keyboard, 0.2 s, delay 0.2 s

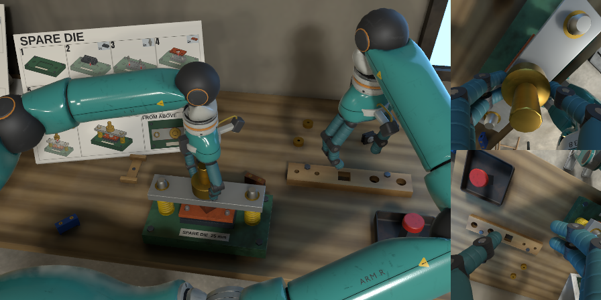R 209 617 611, 0 100 0, -95 0 -31, 59, tips 0 -39 146, 12 38 146, -12 37 146. L -60 713 635, 0 100 0, 44 1 -90, 48, tips 0 34 145, 12 -31 146, -12 -31 147. Base. Camera 844, -2 70 71, 100 3 0

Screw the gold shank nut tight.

L> e24 x15
